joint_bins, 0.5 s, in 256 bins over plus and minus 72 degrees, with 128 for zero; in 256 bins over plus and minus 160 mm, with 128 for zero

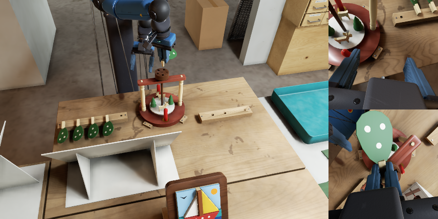R joints -42 54 51 10 -108 -104, 513 229 1140, -15 9 -98, 52 86 0, 11. L joints -15 -26 129 1 -61 -1, 411 127 1020, 64 -18 -74, -27 -96 0, 78. Torso joints 830. Base. Camera 1407 154 1735, -71 6 -71, 8 100 0

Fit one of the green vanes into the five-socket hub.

127 128 127 127 128 126 1 128 128 128 128 128 128 212 128 128 128 128
